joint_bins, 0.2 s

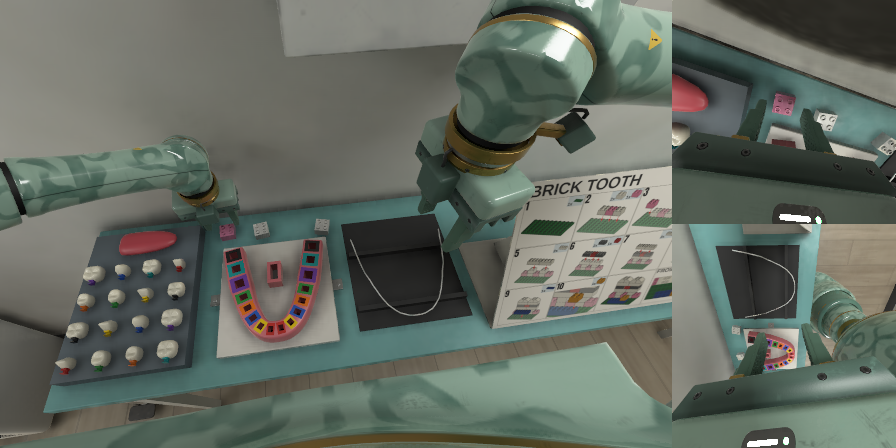R joints 89 48 -77 139 -128 122 -53, 300 -168 303, 0 0 -100, -98 -21 0, 48. L joints 79 29 -107 79 93 -71 83, 518 182 55, 12 2 -99, 9 -100 0, 48. Torso joints 399. Base. Head -9 57. Camera 115 -10 622, 53 -8 -84, -15 -99 0

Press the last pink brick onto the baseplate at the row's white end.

128 128 128 128 128 128 128 112 126 127 128 126 127 130 127 112 128 128 128 128 128 128
